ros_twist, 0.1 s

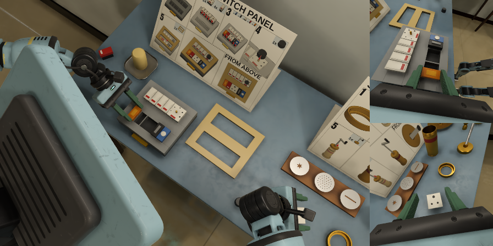R 505 -449 96, 39 -59 -71, -83 -55 0, 66. L 482 122 62, -3 -73 -69, -100 3 1, 44. Base. Camera 247 -248 1082, 27 20 -94, 58 -82 -1

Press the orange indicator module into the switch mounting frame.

right_twist: {linear: {x: 0.000, y: 0.000, z: 0.000}, angular: {x: 0.00, y: 0.00, z: 0.00}}
right_gripper: {position: 0.066}
left_twist: {linear: {x: 0.000, y: 0.000, z: -0.018}, angular: {x: 0.00, y: 0.00, z: 0.00}}
left_gripper: {position: 0.034}
cmd_vel: {linear: {x: 0.000, y: 0.000}, angular: {z: 0.00}}
